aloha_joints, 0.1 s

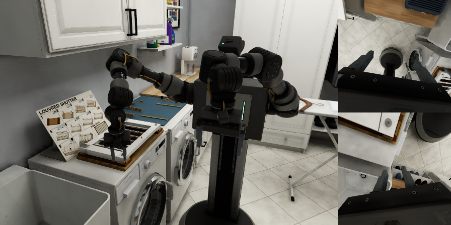R joints -47 139 31 107 -55 22 113, 499 -395 118, 0 0 -100, -55 83 0, 38. L joints 133 -16 -147 46 -74 76 141, 606 59 335, 0 0 -100, 0 -100 0, 110. Torso joints 690. Base. Camera 1239 172 692, -85 -37 -37, -40 92 0
[2.317, -0.282, -2.570, 0.809, -1.284, 1.319, 2.455, 1.00, -0.817, 2.428, 0.546, 1.872, -0.966, 0.392, 1.974, 0.34, 0.690, 0.000, 0.000, 0.000]

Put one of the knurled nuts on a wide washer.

[2.317, -0.284, -2.572, 0.808, -1.283, 1.321, 2.456, 1.00, -0.816, 2.426, 0.545, 1.872, -0.966, 0.391, 1.972, 0.34, 0.690, 0.000, 0.000, -0.009]
